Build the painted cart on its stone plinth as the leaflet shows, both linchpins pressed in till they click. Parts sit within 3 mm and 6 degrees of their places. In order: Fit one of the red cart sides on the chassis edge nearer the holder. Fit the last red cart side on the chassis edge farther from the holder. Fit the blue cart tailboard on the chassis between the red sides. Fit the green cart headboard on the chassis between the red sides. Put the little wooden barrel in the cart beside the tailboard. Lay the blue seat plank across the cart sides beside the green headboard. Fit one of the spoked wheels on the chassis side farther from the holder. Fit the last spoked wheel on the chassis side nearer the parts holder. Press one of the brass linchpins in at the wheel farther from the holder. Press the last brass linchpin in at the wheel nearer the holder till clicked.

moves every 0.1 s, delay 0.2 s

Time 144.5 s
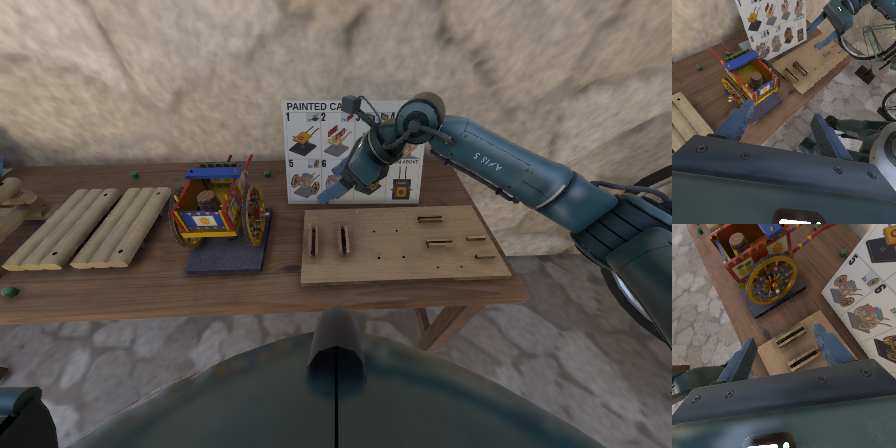C548 R496586350436574520530500595080e593563299 L406547305559564549564500423080e369546212 E500548

done
